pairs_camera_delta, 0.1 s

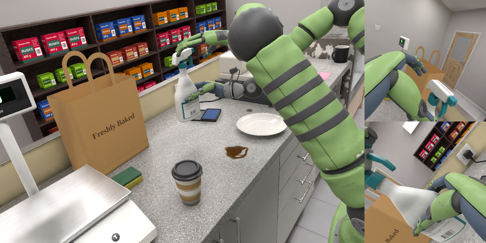R 16 -98 1048, -92 35 -17, -31 -39 87, 57, tips 14 7 148, 23 78 144, 6 79 144. L 38 -238 958, -59 32 74, 77 -3 64, 111, tips 15 22 143, 23 -104 144, 6 -104 144. Camera 558, -13 -89 -44

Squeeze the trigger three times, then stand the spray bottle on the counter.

R: position x=+0 y=-1 z=+0 rotation rx=+0.1 ry=+0.0 rz=+0.0 grip=-14 thumb thumb_x=+4 thumb_y=+31 thumb_z=+1 index index_x=-2 index_y=-27 index_z=-7 middle middle_x=+0 middle_y=-17 middle_z=-5 | L: position x=-17 y=+8 z=+23 rotation rx=-0.8 ry=-1.7 rz=-0.8 grip=-4 thumb thumb_x=+0 thumb_y=-1 thumb_z=+0 index index_x=+0 index_y=+3 index_z=+0 middle middle_x=+0 middle_y=+2 middle_z=+0
